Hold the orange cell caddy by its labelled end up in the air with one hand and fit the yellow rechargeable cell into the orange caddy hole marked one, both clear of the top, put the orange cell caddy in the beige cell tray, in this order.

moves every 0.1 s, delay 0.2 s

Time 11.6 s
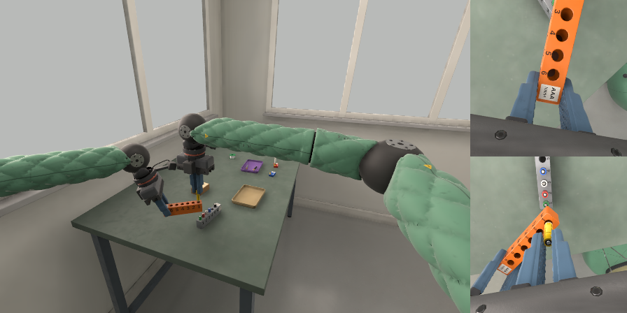C523 R474597406500600500592500462009e588547349 L449613400533594508522500403023e335551314

R501502499
R501503499
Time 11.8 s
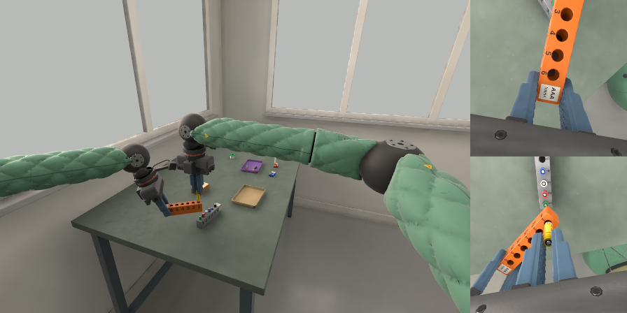C523 R474597406500600500592500462009e588547349 L449613400533594508522500403023e335551314

R501503499
R501504499
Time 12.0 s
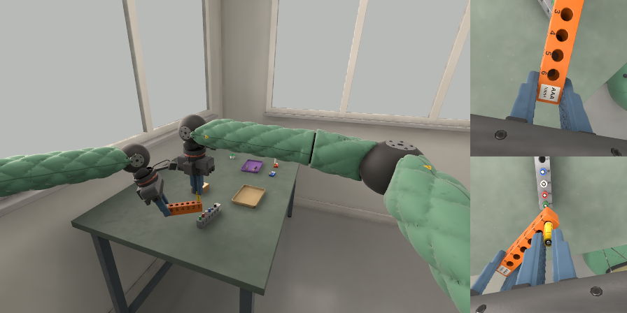C523 R474598406500600500592500462009e588547349 L449613400533594508522500403023e335551314

R501504499
R501504499
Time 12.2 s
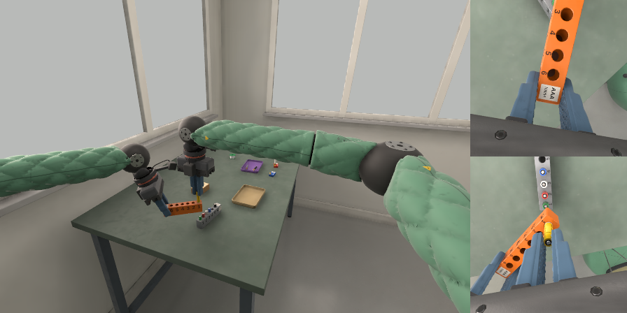C523 R474599406500600500592500462009e588548349 L449613400533594508522500403023e335551314

R501503498
R501503498
